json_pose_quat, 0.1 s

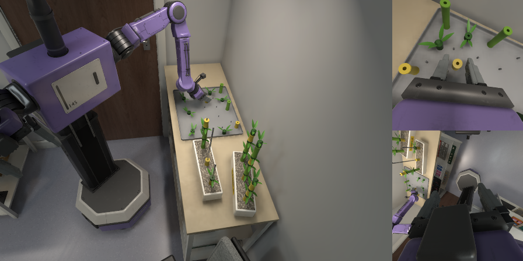R 401 -292 526, 14 26 -96, -17 -94 -28, 94. L 340 583 45, 34 62 -71, 87 -49 0, 41. Base. Camera 856 -340 1014, -33 54 -77, 81 59 6
{"right": {"position": [0.401, -0.292, 0.526], "rotation": [0.138, -0.984, 0.094, -0.058], "gripper": 0.094}, "left": {"position": [0.340, 0.583, 0.045], "rotation": [0.195, -0.797, -0.466, -0.330], "gripper": 0.041}, "base": [0.000, 0.000, 0.000]}

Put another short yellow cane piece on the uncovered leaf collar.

{"left": {"position": [0.339, 0.583, 0.039], "rotation": [0.194, -0.797, -0.466, -0.330]}}
